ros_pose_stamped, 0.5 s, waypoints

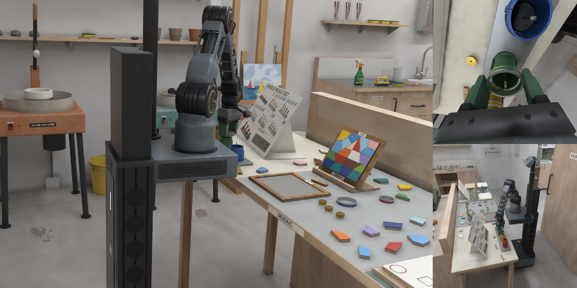R 307 302 953, -1 -1 -100, -84 -55 1, 59. Base. Camera -440 -1468 1426, 35 90 -27, 93 -35 5
pose: {position: {x: 0.3073, y: 0.3018, z: 0.9532}, orientation: {x: 0.880, y: -0.475, z: -0.002, w: 0.006}}
gripper: {position: 0.0586}
base: {forward: 0.0000, left: 0.0000, turn_left: 0.000}

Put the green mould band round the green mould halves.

pose: {position: {x: 0.3035, y: 0.3077, z: 0.9459}, orientation: {x: 0.880, y: -0.475, z: -0.001, w: 0.006}}
gripper: {position: 0.0478}
base: {forward: 0.0001, left: 0.0000, turn_left: 0.000}
